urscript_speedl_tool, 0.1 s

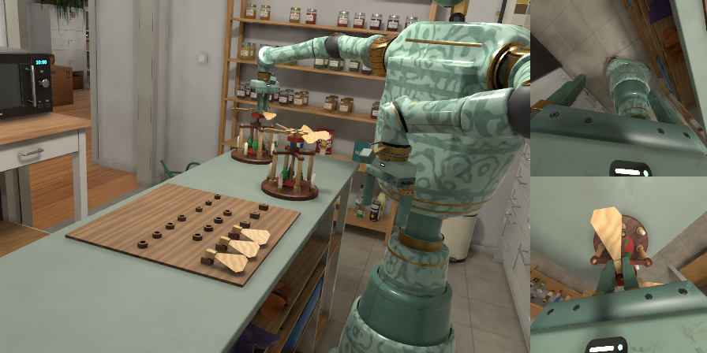R 17 294 1802, 1 100 1, -84 1 -55, 14. L 297 344 913, 1 100 0, -39 0 92, 110. Base. Camera 504, 3 30 95, 100 -10 0

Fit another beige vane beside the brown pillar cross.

speedl(in_tool([0.006, 0.011, -0.068, 0.00, 0.00, 0.00]), a=5) # right
rq_move(194) # right
speedl(in_tool([0.000, 0.000, 0.000, 0.00, 0.00, 0.00]), a=5) # left
rq_move(0) # left
set_base([0.000, 0.000, 0.00])
